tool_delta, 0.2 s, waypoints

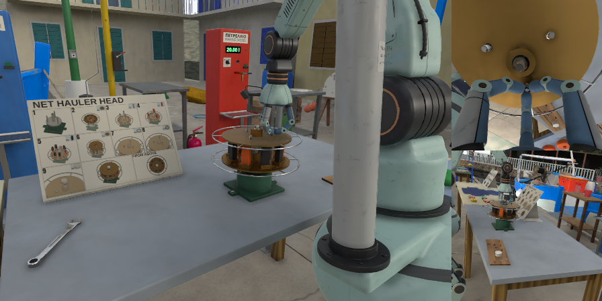R 146 221 847, -1 100 0, 59 1 81, 9, tips 0 -13 131, 12 6 133, -11 6 132. Base. Camera 403, 1 31 95, 100 -2 0

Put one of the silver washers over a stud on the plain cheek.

R500500505500500500491t500502498i496498498m504499498
